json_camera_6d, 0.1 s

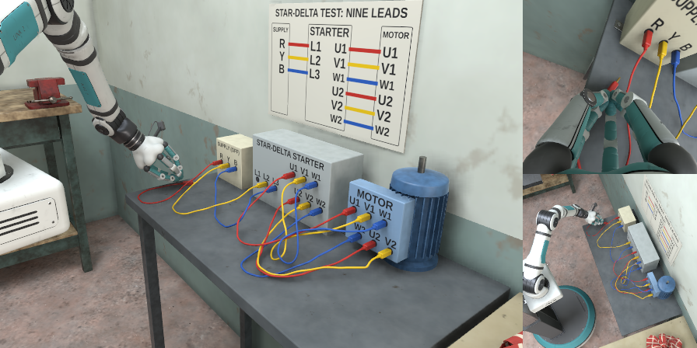R -256 2 1295, 62 60 51, 17 53 -83, 6, tips 0 -11 148, 8 -3 148, 8 10 150, -4 8 148, -9 -3 149. Base. Camera 493, 0 -94 -35
{"arm": {"position": [-0.256, 0.002, 1.295], "rotation": [0.765, -0.604, -0.226, 0.174, 0.531, -0.830], "gripper": 0.006, "thumb": [0.000, -0.011, 0.148], "index": [0.008, -0.003, 0.148], "middle": [0.008, 0.010, 0.150], "ring": [-0.004, 0.008, 0.148], "little": [-0.009, -0.003, 0.149]}, "base": [0.000, 0.000, 0.000]}

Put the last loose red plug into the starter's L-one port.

{"arm": {"position": [-0.249, -0.009, 1.301], "rotation": [0.753, -0.626, -0.204, 0.219, 0.531, -0.819], "gripper": 0.036, "thumb": [0.000, -0.026, 0.148], "index": [0.027, -0.009, 0.148], "middle": [0.016, 0.021, 0.147], "ring": [-0.016, 0.022, 0.147], "little": [-0.029, -0.010, 0.149]}, "base": [0.000, 0.000, 0.000]}
